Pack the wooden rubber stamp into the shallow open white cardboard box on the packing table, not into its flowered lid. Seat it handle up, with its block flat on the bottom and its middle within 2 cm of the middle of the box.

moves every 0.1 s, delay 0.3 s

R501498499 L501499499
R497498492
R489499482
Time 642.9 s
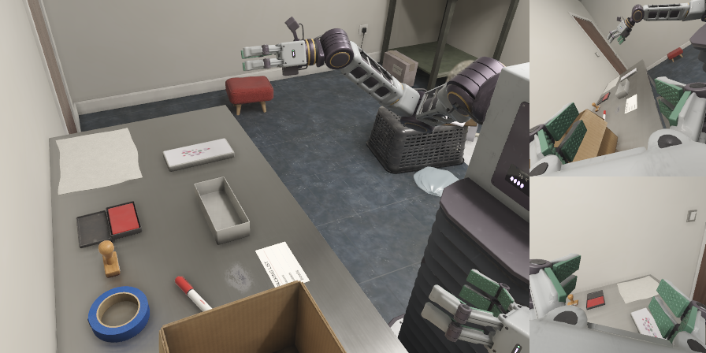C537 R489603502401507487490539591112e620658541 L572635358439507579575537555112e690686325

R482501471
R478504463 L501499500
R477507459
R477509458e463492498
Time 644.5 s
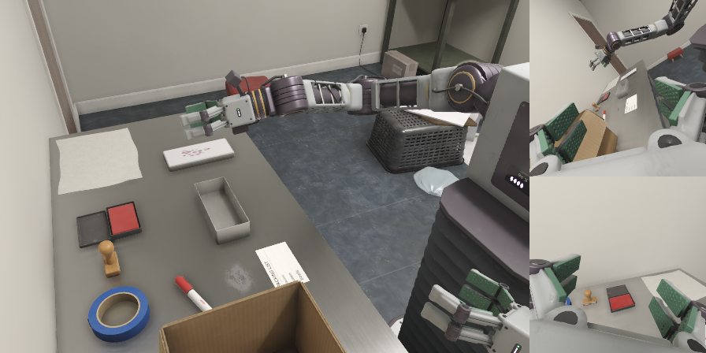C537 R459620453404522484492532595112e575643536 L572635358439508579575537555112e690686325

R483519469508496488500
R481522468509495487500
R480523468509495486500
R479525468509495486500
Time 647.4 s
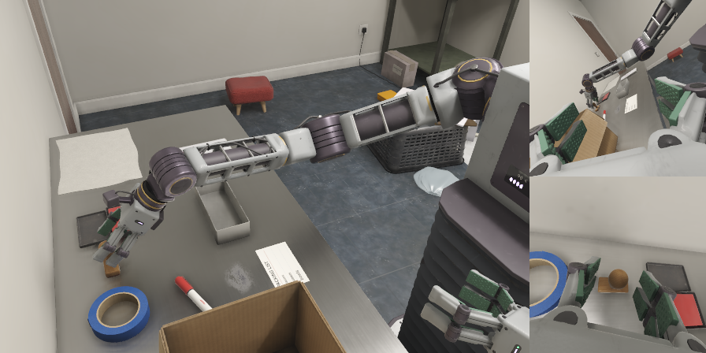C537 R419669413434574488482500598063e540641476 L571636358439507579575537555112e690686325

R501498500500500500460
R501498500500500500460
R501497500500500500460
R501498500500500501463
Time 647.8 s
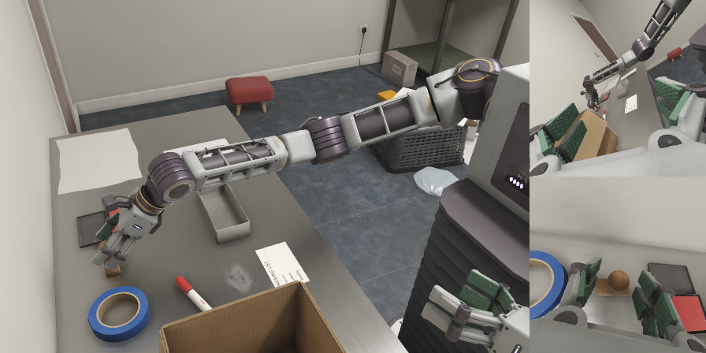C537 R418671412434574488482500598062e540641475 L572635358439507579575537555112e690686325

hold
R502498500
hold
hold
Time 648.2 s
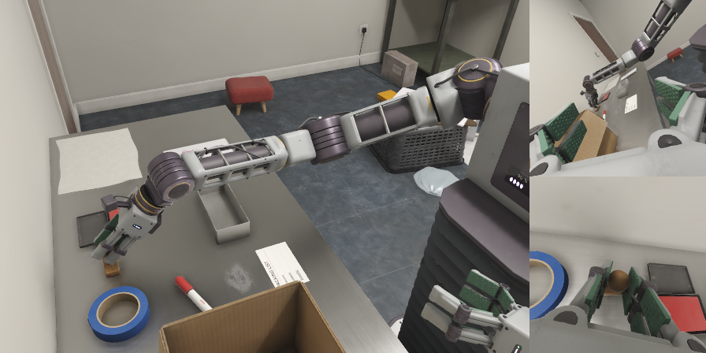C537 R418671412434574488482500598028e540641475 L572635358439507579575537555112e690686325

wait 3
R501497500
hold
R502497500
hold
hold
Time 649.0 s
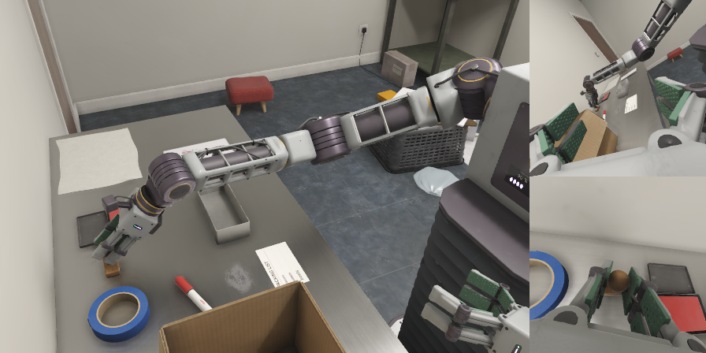C537 R418671412433573488482500598028e540641475 L572635358439507579575537555112e690686325

R503484502
R506469504
R515461512e500498513
R525464520
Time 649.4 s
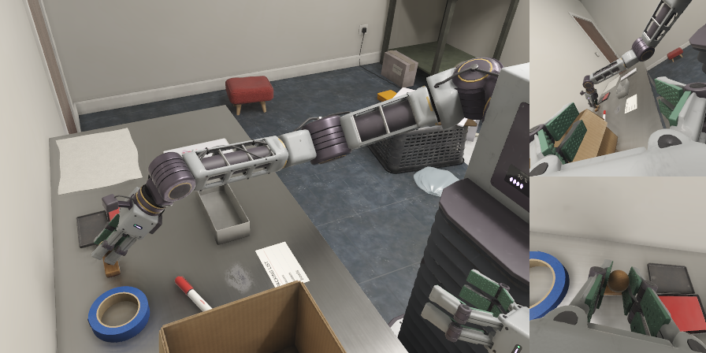C537 R418671412433573488482500598028e540641475 L572635358439507579575537555112e690686325

R533472526
R537480530500500499500
R540487532
R542491533
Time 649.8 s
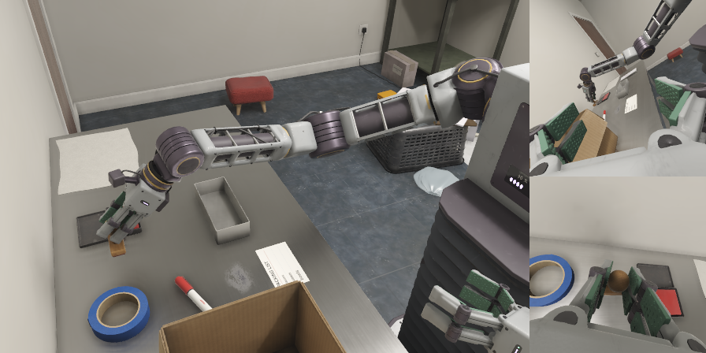C537 R424656417433573488482500598028e541641483 L572636358439507579575537555112e690686325

R543495534
R544497534
R544499534
R543501534e531492545
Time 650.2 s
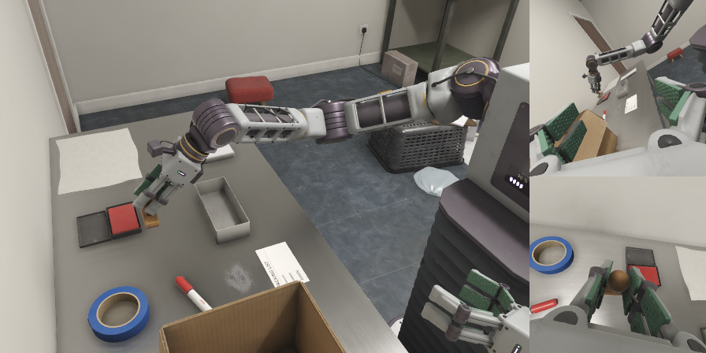C537 R442650431433573488482500598028e548644503 L572635358439507579575537555112e690686325

R538503530e530489540
R533504525
R528505521 L501499499
R524506518500500500500
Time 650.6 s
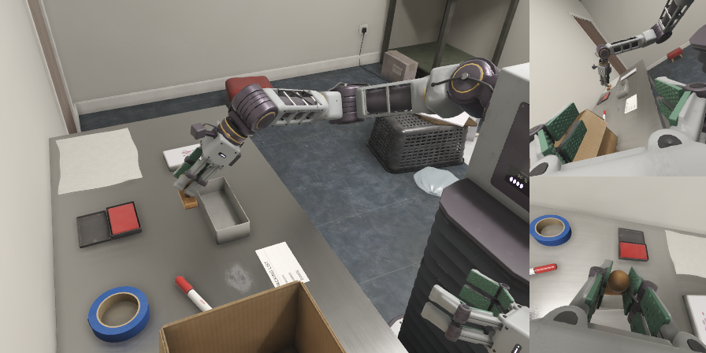C537 R461650446433573488482500598028e561642525 L572635358439507579575537555112e690686325

R517504512
hold
hold
R501499500
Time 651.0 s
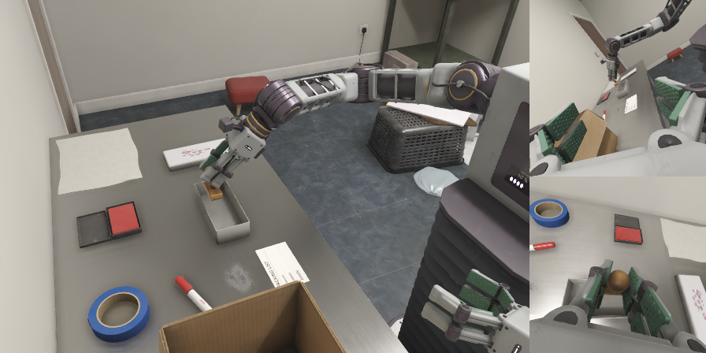C537 R472652455433573488482500598028e573632540 L572635358439507579575537555112e690686325

hold
R502502500
R503515498
R504528497
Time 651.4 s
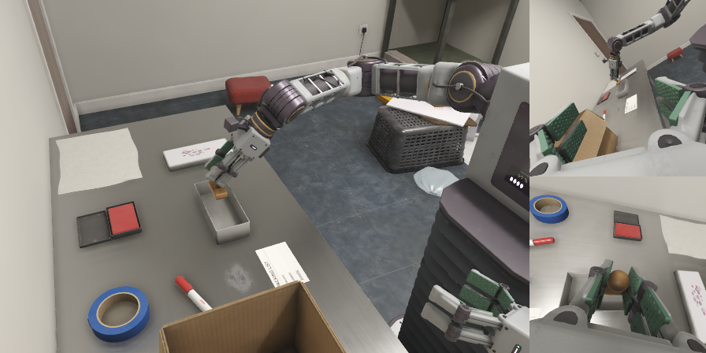C537 R475654457434574488482500598028e574630542 L572636358439508579575537555112e690686325

R504530497
R503525499e504513497
R502518500e502511496
R501511500
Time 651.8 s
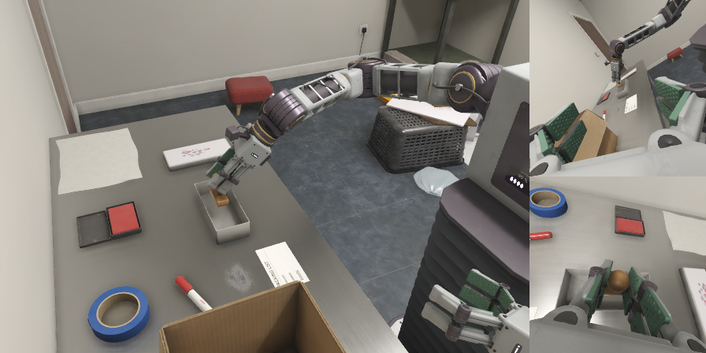C537 R475659457434574488482500598028e576631542 L572635358439507579575537555112e690686325

R501504499
hold
hold
R502498500501500500526
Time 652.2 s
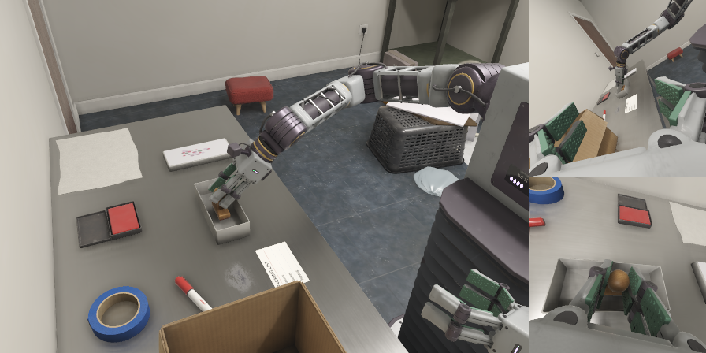C537 R476669456434574488482500598028e577634542 L572635358439508579575537555112e690686325

hold
R501498500
hold
hold
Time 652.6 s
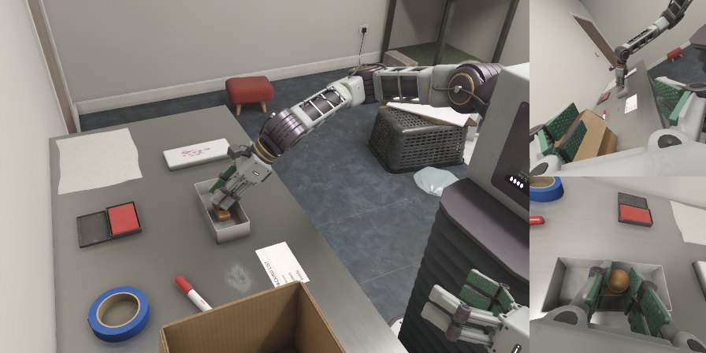C537 R476670456434574488482500598028e577635541 L572635358439508579575537555112e690686325

hold
hold
R503490500
R506476500500500500526
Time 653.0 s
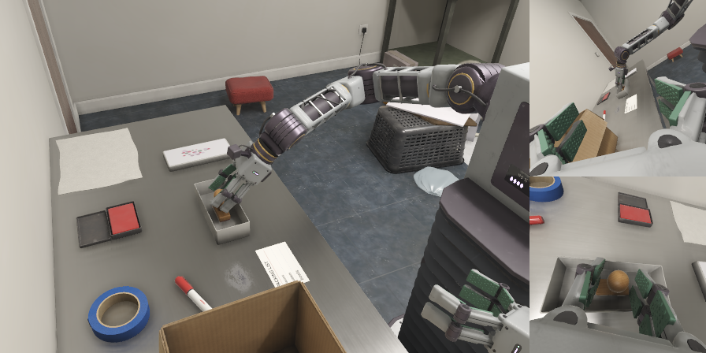C537 R476670456434574488482500598054e577635541 L572635358439507579575537555112e690686325

R512464501500500499500
R518457503500500498500
R522456504500500497500e501475507
R524460504501500496500e503475508
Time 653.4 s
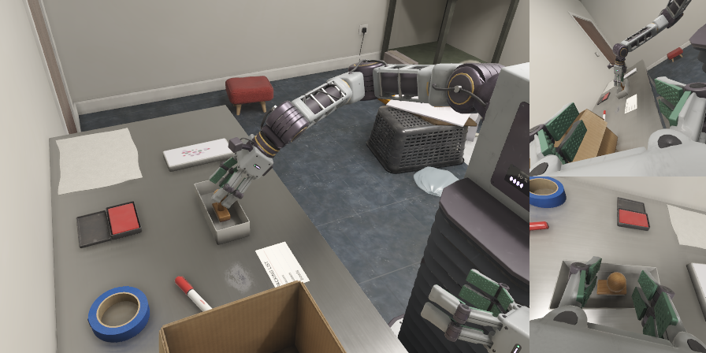C537 R477666456434574488482500598062e577632542 L572635358439508579575537555112e690686325

R518472503e502480505
R508487501e501491503
Re499498500
hold
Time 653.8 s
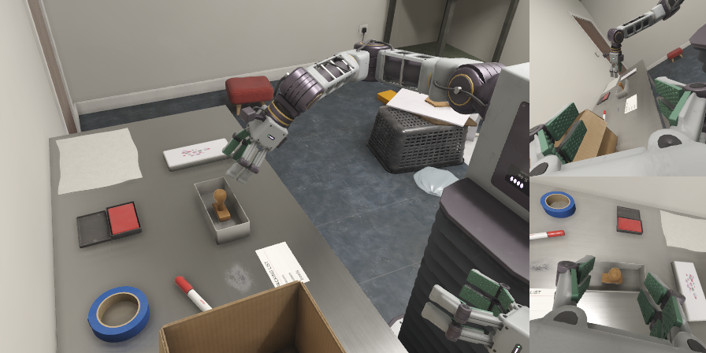C537 R485648458437576488482500598080e578620546 L572635358439507579575537555112e690686325

hold
hold
hold
hold
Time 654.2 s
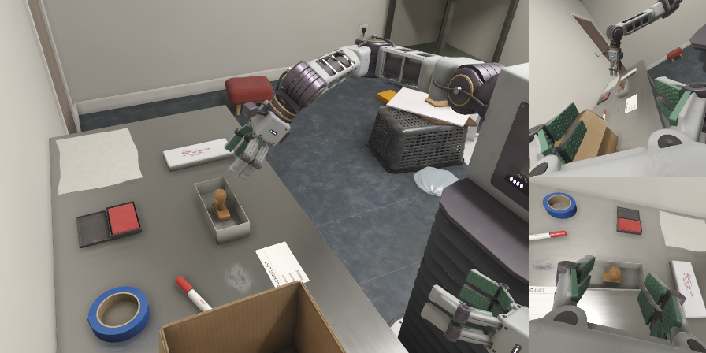C537 R487645458437577489482500598080e578617547 L572635358439508579575537555112e690686325

hold
hold
hold
hold
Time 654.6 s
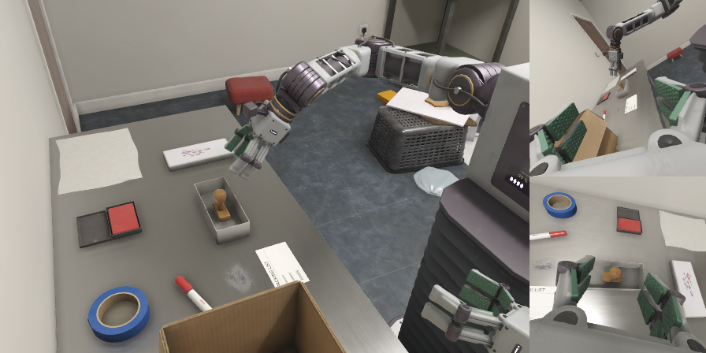C537 R487645458437577489482500598080e578617547 L572635358439507579575537555112e690686325

hold
hold
hold
hold
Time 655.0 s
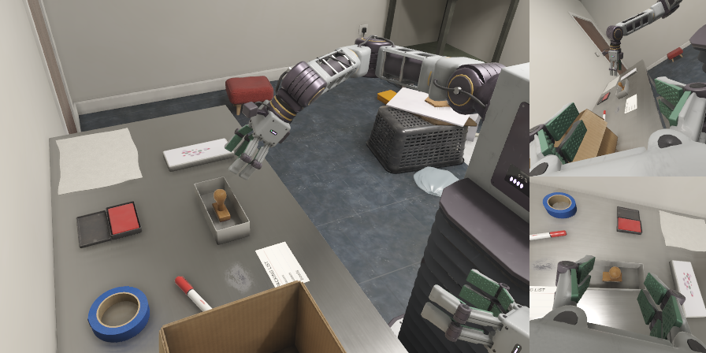C537 R487645458437577489482500598080e578617547 L572635358439508579575537555112e690686325

done
